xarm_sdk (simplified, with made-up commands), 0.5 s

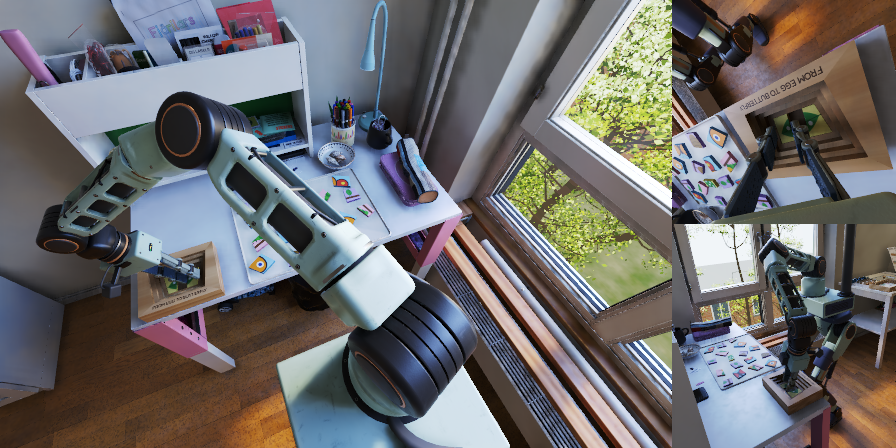R 431 342 38, 0 -34 -94, 19 92 -34, 27. Base. Head -22 55. Camera -13 108 728, 53 -21 -82, -37 -93 0
arm.set_servo_cartesian([431.5, 342.3, 38.0, -160.2, 4.0, 169.8])
arm.set_gripper_position(167)
base.move(0.0, 0.0, 0.0)
head.move(-22.0, 55.0)

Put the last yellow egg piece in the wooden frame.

arm.set_servo_cartesian([431.9, 340.0, 60.6, -160.4, 4.0, 169.0])
arm.set_gripper_position(216)
base.move(-0.1, 0.3, 0.0)
